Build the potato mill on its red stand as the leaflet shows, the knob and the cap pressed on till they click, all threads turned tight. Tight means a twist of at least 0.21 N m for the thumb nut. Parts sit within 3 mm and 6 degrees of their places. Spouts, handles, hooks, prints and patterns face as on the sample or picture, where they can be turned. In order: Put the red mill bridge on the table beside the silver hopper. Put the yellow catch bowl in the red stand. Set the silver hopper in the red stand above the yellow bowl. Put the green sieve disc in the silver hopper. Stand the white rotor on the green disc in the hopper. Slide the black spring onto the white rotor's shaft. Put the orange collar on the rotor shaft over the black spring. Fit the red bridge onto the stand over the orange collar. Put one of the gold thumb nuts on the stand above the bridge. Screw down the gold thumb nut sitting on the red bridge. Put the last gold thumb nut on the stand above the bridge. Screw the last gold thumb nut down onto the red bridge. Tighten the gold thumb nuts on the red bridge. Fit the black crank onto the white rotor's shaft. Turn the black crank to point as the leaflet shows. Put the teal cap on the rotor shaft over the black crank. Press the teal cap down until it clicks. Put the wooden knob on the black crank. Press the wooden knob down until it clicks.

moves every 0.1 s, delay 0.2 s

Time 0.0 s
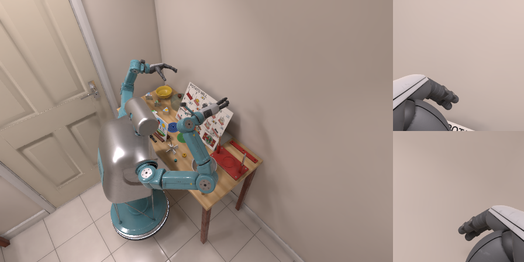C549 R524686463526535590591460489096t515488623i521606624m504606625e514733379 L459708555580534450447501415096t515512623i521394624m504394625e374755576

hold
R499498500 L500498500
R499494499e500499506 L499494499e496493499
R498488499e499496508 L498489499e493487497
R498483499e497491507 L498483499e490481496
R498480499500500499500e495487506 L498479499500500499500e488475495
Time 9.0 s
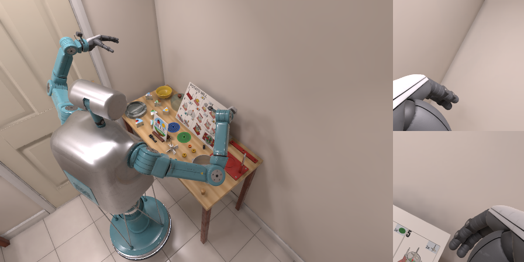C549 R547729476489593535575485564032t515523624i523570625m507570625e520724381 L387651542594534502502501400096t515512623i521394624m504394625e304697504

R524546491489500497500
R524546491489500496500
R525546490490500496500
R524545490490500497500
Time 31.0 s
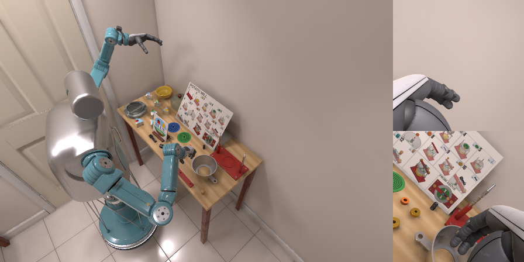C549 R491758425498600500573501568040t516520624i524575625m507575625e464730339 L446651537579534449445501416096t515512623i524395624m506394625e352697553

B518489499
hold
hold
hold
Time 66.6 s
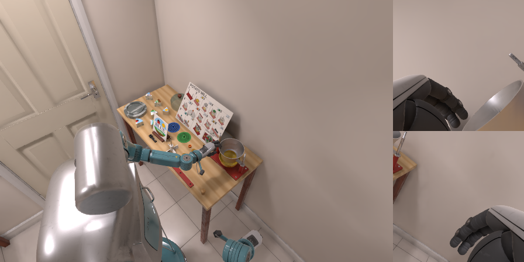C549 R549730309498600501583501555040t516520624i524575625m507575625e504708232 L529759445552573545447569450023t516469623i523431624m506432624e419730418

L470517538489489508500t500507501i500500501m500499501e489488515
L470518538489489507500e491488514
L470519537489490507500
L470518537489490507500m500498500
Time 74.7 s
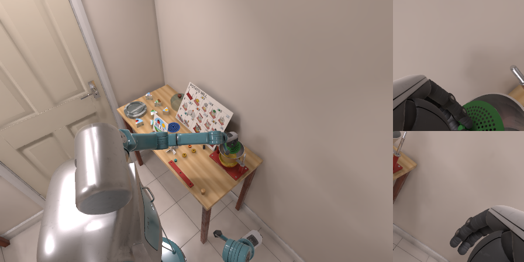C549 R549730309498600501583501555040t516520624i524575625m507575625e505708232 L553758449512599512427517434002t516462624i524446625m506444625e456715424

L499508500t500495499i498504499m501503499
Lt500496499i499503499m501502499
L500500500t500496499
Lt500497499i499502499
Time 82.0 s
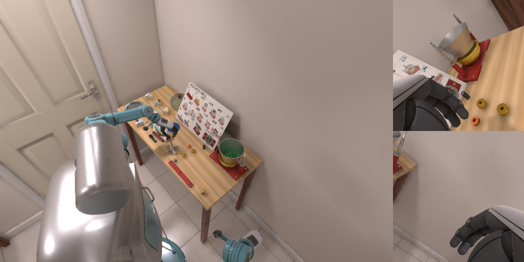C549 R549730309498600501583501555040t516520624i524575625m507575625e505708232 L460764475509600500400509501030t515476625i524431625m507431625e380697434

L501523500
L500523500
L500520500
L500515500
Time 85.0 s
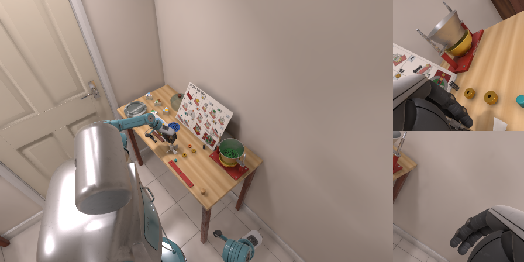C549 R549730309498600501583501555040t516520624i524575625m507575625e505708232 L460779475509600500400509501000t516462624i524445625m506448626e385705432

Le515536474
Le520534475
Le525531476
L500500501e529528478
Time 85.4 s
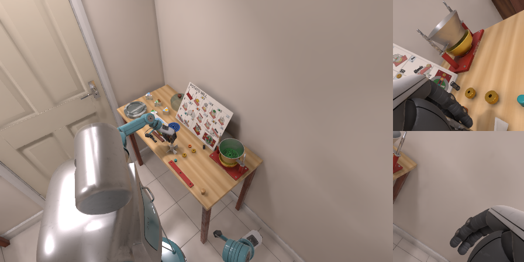C549 R549730309498600501583501555040t516520624i524575625m507575625e504708232 L460778475509600500400509501001t516462624i524445625m506447626e389716425

Lt499492497e533524480
Lt499491497i499504498m500504498e537520482
L500500500500499501500i499505498e540516485
Le539512488
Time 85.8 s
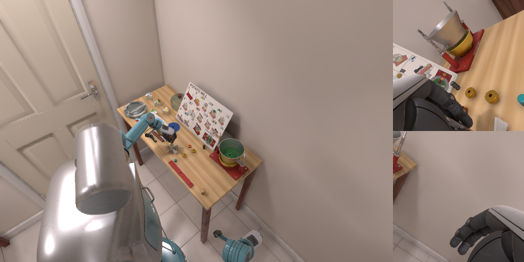C549 R549730309498600501583501555040t516520624i524575625m507575625e505708232 L460778475509600500400509501000t516462624i524445625m506447626e401728415

Lt499491497e525506494
hold
Lt498494498i499503499m500503498
hold
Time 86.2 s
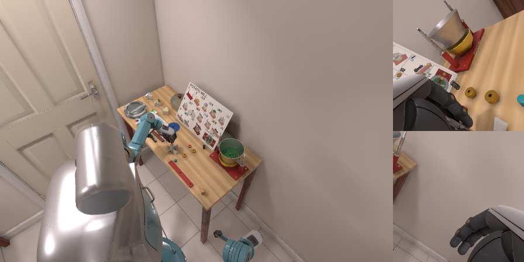C549 R549730309498600501583501555040t516520624i524575625m507575625e504708232 L460779475509600500400509501000t516462624i524446625m507448626e416734410

hold
L500493500
L502485499
L508476497500499500500
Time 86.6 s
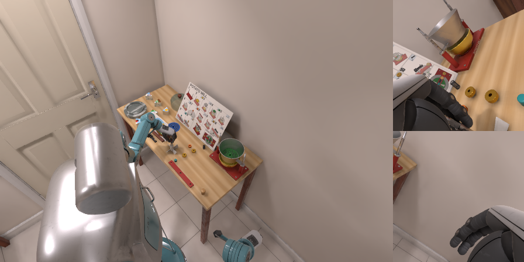C549 R549730309498600501583501555040t516520624i524575625m507575625e504708232 L460778475509600500400509501001t515462624i524446625m507447626e416733410

L516469495
L525463493500498499500t499492498i499504499
L530460492500497499500t499491497m499504498e519500501
L532458491499496500500m499505498e523499503
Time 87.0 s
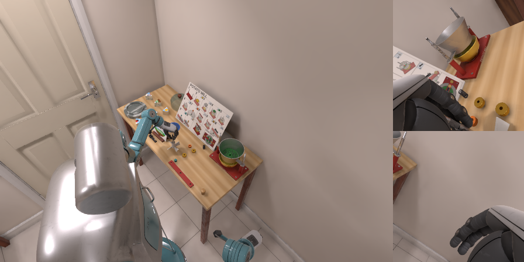C549 R549730309498600501583501555040t516520624i524575625m507575625e504708232 L465767473509600501400509500001t515462624i524446625m507447626e417734410

L533458490499496500500i498505498
L533458491500497500500
L533458491500497500500
L535459490500497499500
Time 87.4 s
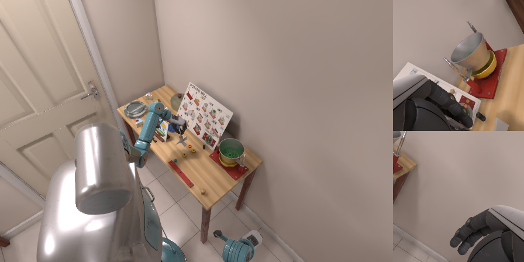C549 R549730309498600501583501555040t516520624i524575625m507575625e505708232 L479749469509600501401509494000t515462624i524446625m506447626e426733411

L537461490500497499500e523489513
L540465489500496500500e521487514
L543469488500496500500
L545475487500496499500
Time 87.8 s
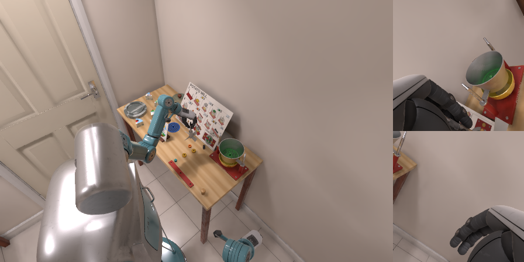C549 R549730309498600501583501555040t516520624i524575625m507575625e505708232 L495732465508600502401508489000t515462624i523446625m506448626e436729417

L548480486500496499500
L550485486500496499500
L551490486500496499500
L552496485500496499500
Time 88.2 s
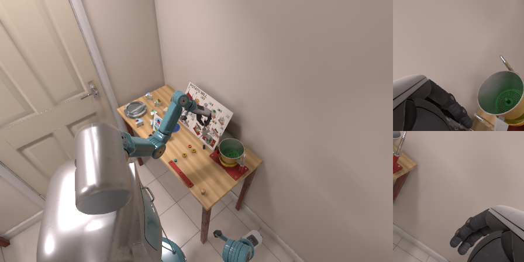C549 R549730309498600501583501555040t516520624i524575625m507575625e504708232 L515721459508600502402508483000t515462624i523446625m506448626e448723420

L552502485500496499500
L551509485500496499500
L548517486500496499500
L538530489500495500500
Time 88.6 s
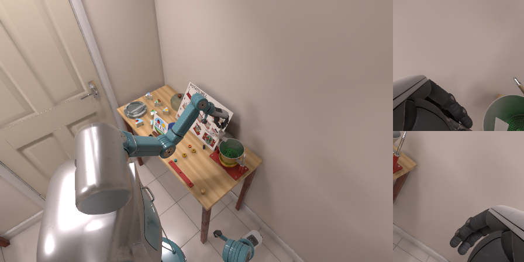C549 R549730309498600501583501555040t516520624i524575625m507575625e504708232 L538721453508600502403508477000t515462624i523446625m506448626e461717417

L527541492500496500500
L514544496500497499500e493510495
L504541499e488512498
L499531500500499499500e490510497
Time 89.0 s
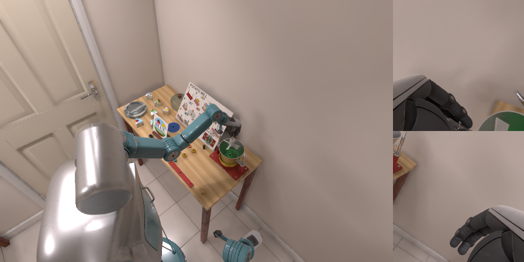C549 R549730309498600501583501555040t516520624i524575625m507575625e505708232 L553734449507600503405508471000t515462624i523446625m506448626e468715411

L499520500
L500510500
L500503500
hold
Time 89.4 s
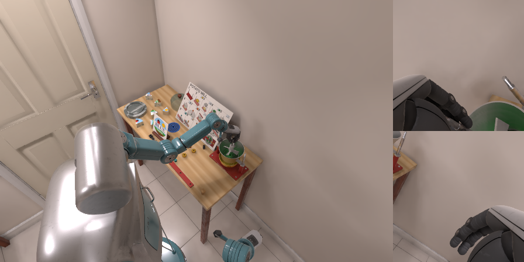C549 R549730309498600501583501555040t516520624i524575625m507575625e505708232 L553746449508600503405509469000t515462624i523446625m506448626e464719410

hold
L499501500501501500500
L499504499502504500500
L499505499502507500500
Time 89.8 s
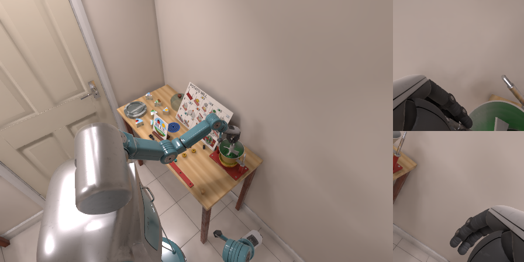C549 R549730309498600501583501555040t516520624i524575625m507575625e504708232 L553746449508600503405509469000t515462624i523446625m506448626e464719410

L499505499501506501500
L499506499501505501500
L500506499
L500506500
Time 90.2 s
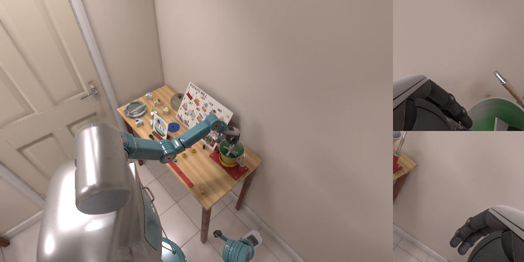C549 R549730309498600501583501555040t516520624i524575625m507575625e504708232 L553748448508600505403509477000t515462624i523446625m506448626e463719411

L500505500
L500505500
L500505500
L500505499
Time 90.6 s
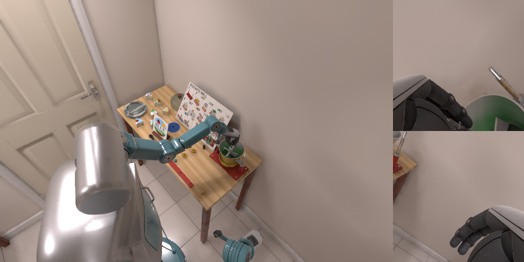C549 R549730309498600501583501555040t516520624i524575625m507575625e504708232 L552751448508600505403509479000t515462624i523446625m506448626e463720411

L500505499
L500505500
L500506500
L500506500
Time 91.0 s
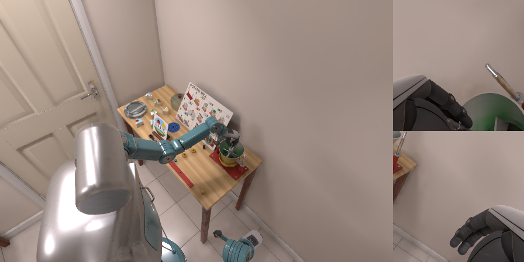C549 R549730309498600501583501555040t516520624i524575625m507575625e504708232 L552753448508600505403509479000t515462624i523446625m506448626e462720411

L500506500
L500505500t499491497m500503498
L500505500
hold
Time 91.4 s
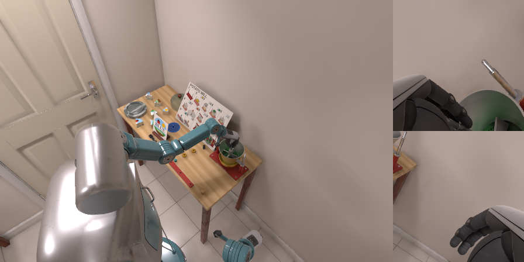C549 R549730309498600501583501555040t516520624i524575625m507575625e505708232 L553756448508600505403509479000t515462624i523446625m506448626e462720410

L500501500
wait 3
Lt499493498i499504499m500503499
L500500500t500497499i500501499m500501499
L500499500t500501500i500499500m500499500
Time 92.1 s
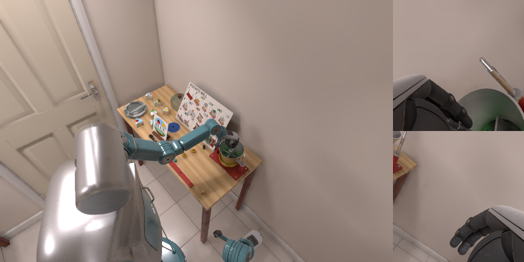C549 R549730309498600501583501555040t516520624i524575625m507575625e504708232 L553757448508600505403509479001t515462624i523446625m506447626e462721410

L500498500t500501500i500499500m500499500
Lt500502500i500498500m500498500
Lt500502500i500498500m500497500
Lt500505500i500495500m500493500
Lt500510500i500489500m500488500
Lm500489500
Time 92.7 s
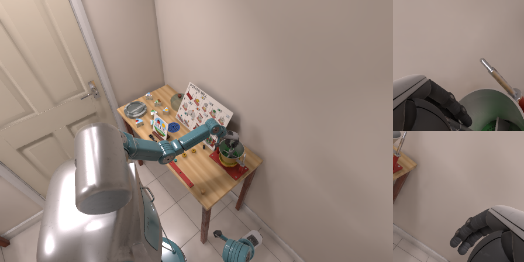C549 R549730309498600501583501555040t516520624i524575625m507575625e504708232 L553756448508600505403509479006t515464624i524443625m506444626e462720410

hold
hold
L500493500t501502500i500499500
L500485502t501504500i500496500m500497500
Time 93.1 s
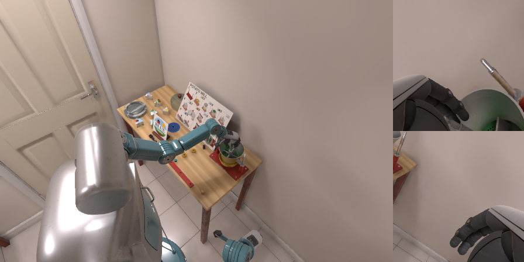C549 R549730309498600501583501555040t516520624i524575625m507575625e504708232 L553756448508600505403509479026t515473624i524433625m506433626e462720410

L503478509500497500500
L506475519500494500500
L509478531500489500500t500501500
L509484541500485500500
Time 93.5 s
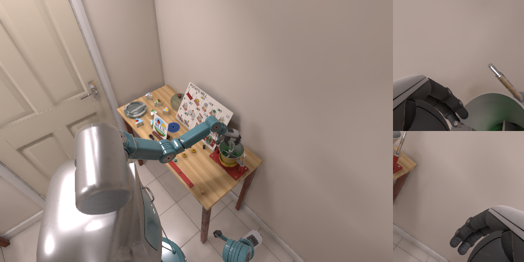C549 R549730309498600501583501555040t516520624i524575625m507575625e504708232 L553751450508600505403509477032t515477624i524430625m506430626e463719412

L500489543499483500500
L487493540499483500500
L473498536500483500500
L465503530500483500500
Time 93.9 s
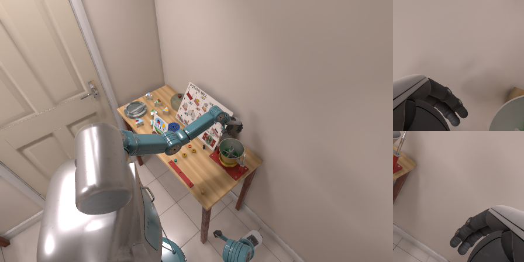C549 R549730309498600501583501555040t516520624i524575625m507575625e504708232 L555743465507600506409508458034t515477624i524429625m506429626e470709417

L462515523500483500500
L463526514500484500500
L467535506500485500500
L472540500500486500500
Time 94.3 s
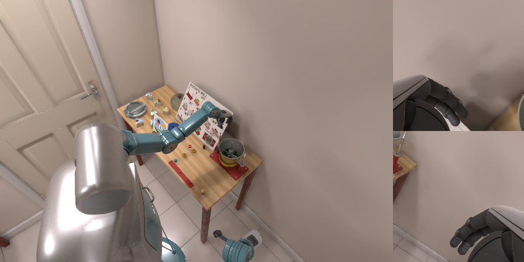C549 R549730309498600501583501555040t516520624i524575625m507575625e504708232 L542745479505600506423508437034t515478624i524428625m506429626e463713420

L474542497500488500500
L475543496500488500500
L476544495500488500500
L476542495500489500500
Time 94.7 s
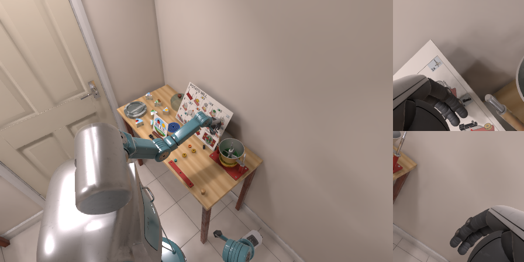C549 R549730309498600501583501555040t516520624i524575625m507575625e504708232 L528762480504600507438508422034t515478624i524428625m506429626e454723414

L479537496499490500500
L483531496499492500500
L487522498500494500500
L492514498500496500500
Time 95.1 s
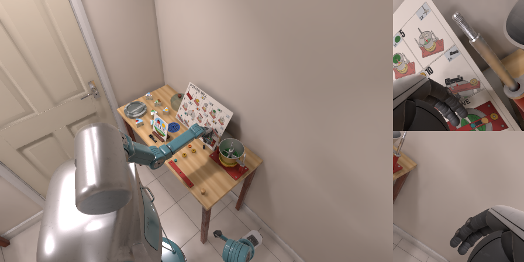C549 R549730309498600501583501555040t516520624i524575625m507575625e505708232 L518779478503600507452508413034t515478624i524428625m506429626e448729408

L496507499
hold
hold
hold
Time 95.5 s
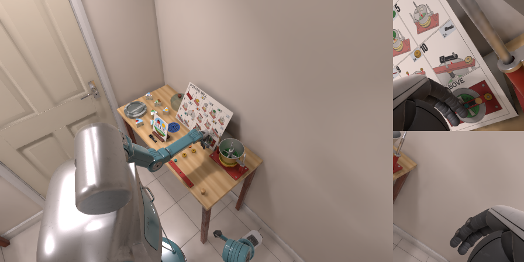C549 R549730309498600501583501555040t516520624i524575625m507575625e505708232 L514786477503600507458507410034t515478624i524428625m506429626e446731406

L500505500
L501512500
L501517500
L500520500
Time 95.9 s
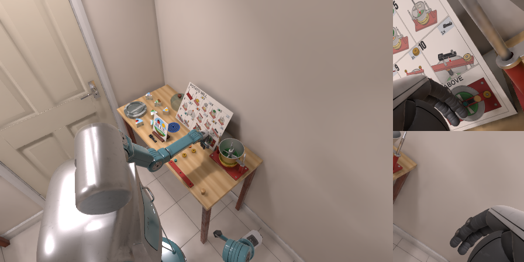C549 R549730309498600501583501555040t516520624i524575625m507575625e505708232 L514788477503600507458507410034t515478624i524428625m506429626e447731406

L500517500
L500511500
L500505500
hold
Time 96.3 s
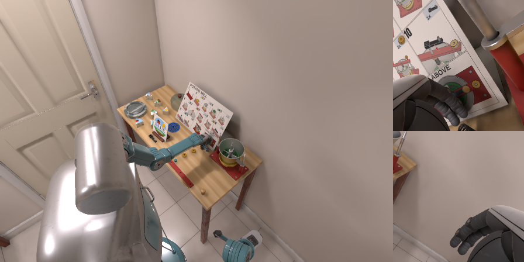C549 R549730309498600501583501555040t516520624i524575625m507575625e504708232 L514795477503600507458507410034t515478624i524428625m506429626e448730407

hold
Lt500497500i500503500m500503500
Lt500491500i500508500m500509500
Lt500488500i500512500m500512500
Lt500499500i500501500m500501500
Lt500494498i500503499m500503498
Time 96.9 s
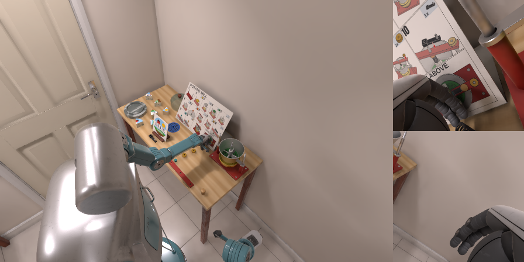C549 R549730309498600501583501555040t516520624i524575625m507575625e504708232 L514796477503600507458507410028t515475624i524431625m506432626e449729407

Lt500497500i500504500m500503500
Lt500497500i500505500m500505500
Lt500498501i500504501
Lt500498499i500500499m500500499
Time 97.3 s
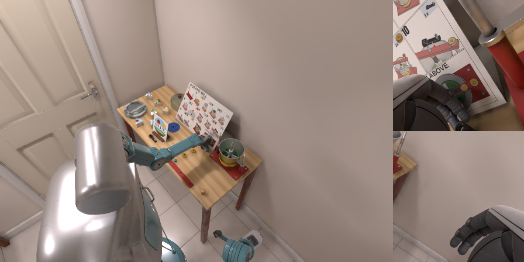C549 R549730309498600501583501555040t516520624i524575625m507575625e504708232 L514796477503600507458507410014t515467624i524438625m506438625e449729407

Lt501493498i499502499m500502499
Lt501488496i499504498m500504498
Li499505498
Li499507498m500506498
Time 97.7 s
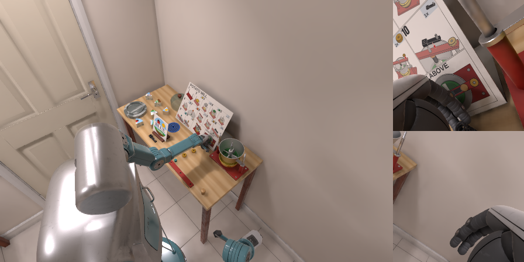C549 R549730309498600501583501555040t516520624i524575625m507575625e504708232 L514796477503600507458507410012t516466624i524440625m506440625e449729407

hold
hold
L500494500t500490497
L500487498501500500500
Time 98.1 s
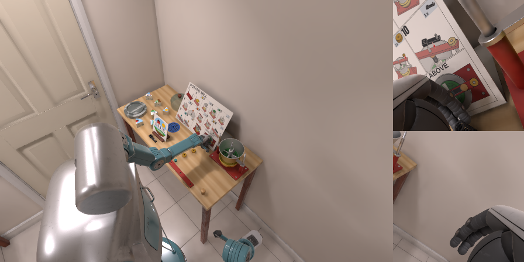C549 R549730309498600501583501555040t516520624i524575625m507575625e504708232 L514796477503600507458507410009t516464624i524440625m507441625e449729407

L500479493503502499500e485508494
L500473486506504497500e474511493
L499467478509506495500e464513491
L500463470512508493500e461513488
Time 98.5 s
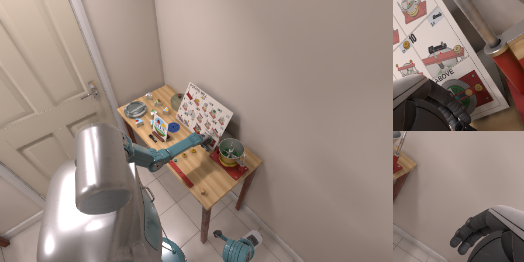C549 R549730309498600501583501555040t516520624i524575625m507575625e505708232 L514791476504600509457509410009t516465624i524441625m507442625e446731406

L501461467513509492500e463511486
L502461467512510492500e467507488
L506461470510510493500e476504492
L511461473508510494500e486501497
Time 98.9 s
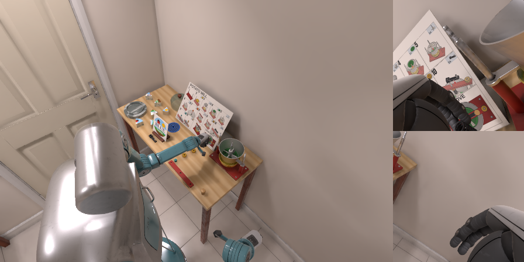C549 R549730309498600501583501555040t516520624i524575625m507575625e504708232 L515775465515596524449528419009t516465624i524441625m507442625e430737401

L519461477504511497500
L527463481500512500500
L535467487496512504500
L540470492493512507500
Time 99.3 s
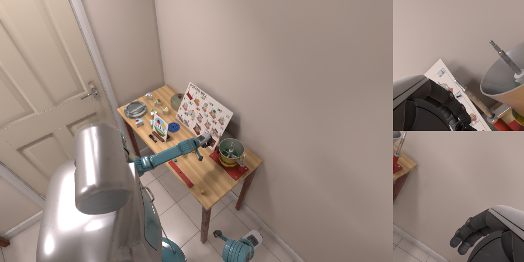C549 R549730309498600501583501555040t516520624i524575625m507575625e504708232 L520758453527591532440542431009t516465624i524441625m507442625e424737400

L543473496491512510500
L544476499491511511500
L541480500491510512500
L534483500492508512500
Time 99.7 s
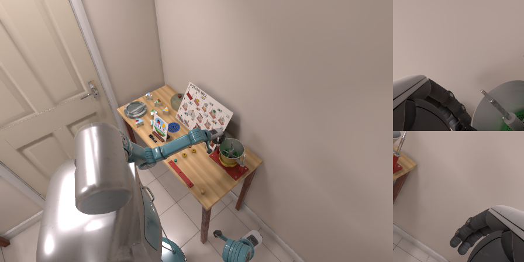C549 R549730309498600501583501555040t516520624i524575625m507575625e504708232 L537745449522596519425529440009t516465624i524441625m507442625e441731410

L524487500494506508500
L516492500496504504500
L508496500
L502499500500500500500
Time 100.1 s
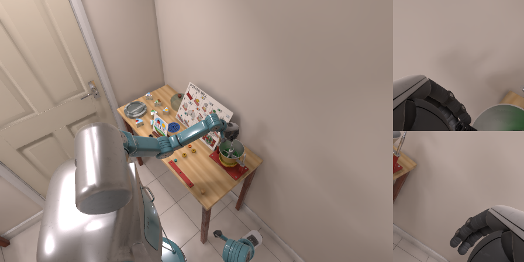C549 R549730309498600501583501555040t516520624i524575625m507575625e504708232 L551738448508600506415510448009t516465624i524441625m507442625e461718416

hold
hold
hold
L500505500500500501500
